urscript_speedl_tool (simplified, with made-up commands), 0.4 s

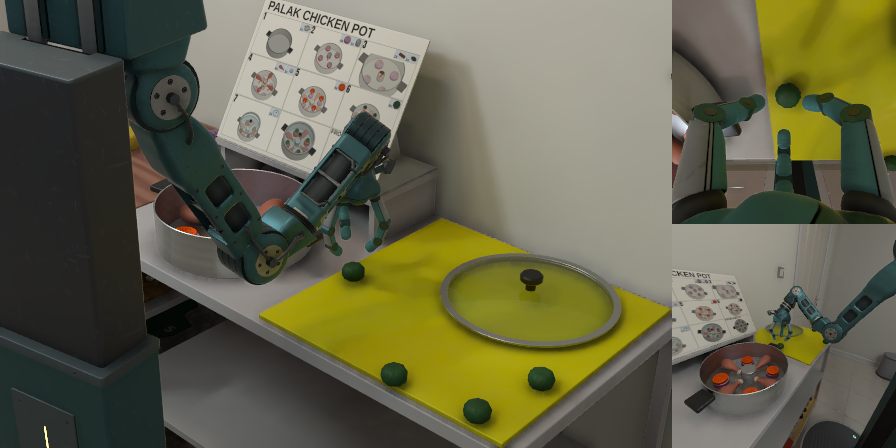R 34 894 1677, -1 100 1, 26 1 -97, 51, tips 0 -34 153, 29 17 152, -29 17 152. Base. Camera 978, 0 46 89, 100 -1 0

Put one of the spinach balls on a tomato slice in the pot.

speedl(in_tool([0.007, 0.011, 0.010, -0.01, 0.00, 0.04]), a=5)
rq_move(166)
set_thumb([0.000, 0.000, 0.000])
set_index([0.000, 0.000, 0.000])
set_middle([0.000, 0.000, 0.000])
set_base([0.000, 0.000, 0.000])
